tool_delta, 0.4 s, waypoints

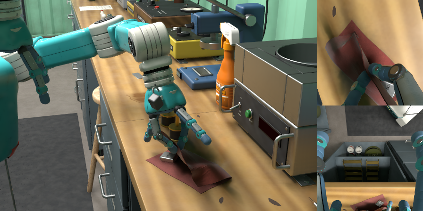R -253 258 697, 0 100 0, 52 0 85, 126, tips 0 -73 123, 72 0 123, 0 72 123, -72 0 123. L 31 406 759, 24 93 -27, -79 3 -62, 0, tips 0 7 123, 98 0 106, 0 -6 121, -100 0 105. Camera 1345, 0 38 92, 100 1 0

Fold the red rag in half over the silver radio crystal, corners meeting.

R500500500 L505501496499514499500t500497499i500500500m500509495r500500500
